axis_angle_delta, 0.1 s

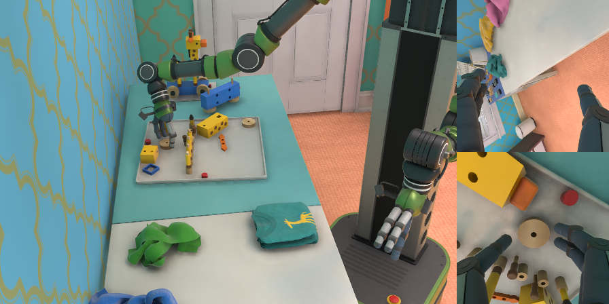R 391 -668 36, 0 0 -100, -36 -93 0, 61, tips 0 -39 145, 12 38 147, -12 38 147. L 599 221 178, 75 0 -66, -66 0 -75, 126, tips 0 75 145, 12 -74 147, -12 -74 147. Base. Camera 1478 479 1029, -65 -52 -56, -61 79 -4

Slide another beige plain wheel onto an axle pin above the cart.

right position: 0.0 0.0 -1.1; rotation: -0.85 -0.51 0.13 0.1; gripper: 5.1; thumb: 0.0 0.4 0.0; index: 0.0 -0.4 0.0; middle: 0.0 -0.4 0.0
left position: 0.0 0.0 0.0
base: 0.0 0.0 0.0
